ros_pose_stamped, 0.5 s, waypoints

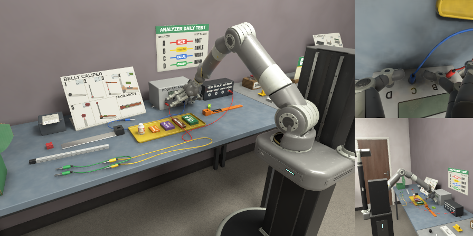R 107 -748 34, 22 -48 -85, 98 8 20, 42, tips 0 -33 157, 30 122 159, 0 32 160, -30 120 161. Base. Camera 809 471 604, -42 -79 -43, -88 47 -1
pose: {position: {x: 0.1074, y: -0.7483, z: 0.0336}, orientation: {x: 0.669, y: 0.690, z: -0.101, w: 0.255}}
gripper: {position: 0.0415}
thumb: {thumb_x: 0.0000, thumb_y: -0.0330, thumb_z: 0.1574}
index: {index_x: 0.0303, index_y: 0.1220, index_z: 0.1591}
middle: {middle_x: 0.0000, middle_y: 0.0319, middle_z: 0.1597}
ring: {ring_x: -0.0303, ring_y: 0.1197, ring_z: 0.1615}
base: {forward: 0.0000, left: 0.0000, turn_left: 0.000}

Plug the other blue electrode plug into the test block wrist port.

pose: {position: {x: 0.1238, y: -0.7165, z: 0.0813}, orientation: {x: 0.663, y: 0.701, z: -0.097, w: 0.245}}
gripper: {position: 0.0397}
thumb: {thumb_x: 0.0000, thumb_y: -0.0333, thumb_z: 0.1576}
index: {index_x: 0.0303, index_y: 0.1242, index_z: 0.1572}
middle: {middle_x: 0.0000, middle_y: 0.0309, middle_z: 0.1597}
ring: {ring_x: -0.0303, ring_y: 0.1241, ring_z: 0.1570}
